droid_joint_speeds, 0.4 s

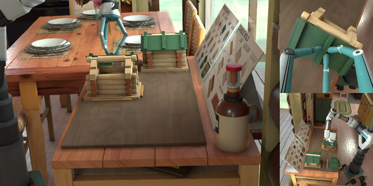R joints 121 32 -121 104 -74 101 89, 424 -211 142, -18 -49 -85, -90 42 -5, 12, tips 0 -17 199, 9 4 198, -9 5 198. Torso joints 312. Base. Camera -116 -1828 620, 35 87 -35, 92 -39 -4

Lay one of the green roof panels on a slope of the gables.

[0.00, 0.00, 0.00, -0.01, 0.00, 0.00, -0.01, 0.88, 0.000, -0.053, 0.013, 0.028, 0.036, 0.008, -0.026, 0.034, 0.008, 0.000, 0.000, 0.000, 0.000]
